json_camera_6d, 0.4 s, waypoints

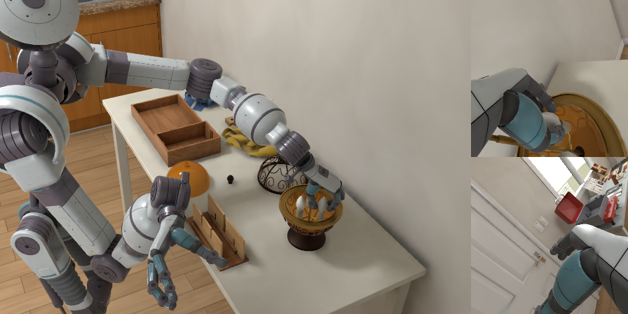R -84 259 1163, 68 62 -39, -70 41 -58, 119, tips 21 -14 152, 30 130 154, 6 130 155. L 290 155 1823, 1 69 72, -99 -12 13, 27, tips 32 -36 152, 33 -83 154, 7 -83 154. Base. Camera 1379, 2 -80 -59
{"right": {"position": [-0.084, 0.259, 1.163], "rotation": [0.198, -0.674, -0.712, -0.702, 0.409, -0.583], "gripper": 0.119, "thumb": [0.021, -0.014, 0.152], "index": [0.030, 0.130, 0.154], "middle": [0.006, 0.130, 0.155]}, "left": {"position": [0.290, 0.155, 1.823], "rotation": [-0.172, 0.710, -0.683, -0.985, -0.118, 0.125], "gripper": 0.027, "thumb": [0.032, -0.036, 0.152], "index": [0.033, -0.083, 0.154], "middle": [0.007, -0.083, 0.154]}, "base": [0.000, 0.000, 0.000]}

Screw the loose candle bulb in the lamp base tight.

{"right": {"position": [-0.084, 0.260, 1.163], "rotation": [0.199, -0.674, -0.712, -0.702, 0.409, -0.583], "gripper": 0.119, "thumb": [0.021, -0.014, 0.152], "index": [0.030, 0.130, 0.154], "middle": [0.006, 0.130, 0.155]}, "left": {"position": [0.290, 0.123, 1.801], "rotation": [-0.155, 0.712, -0.685, -0.988, -0.109, 0.111], "gripper": 0.026, "thumb": [0.032, -0.036, 0.152], "index": [0.033, -0.083, 0.154], "middle": [0.007, -0.083, 0.154]}, "base": [0.000, 0.000, 0.000]}
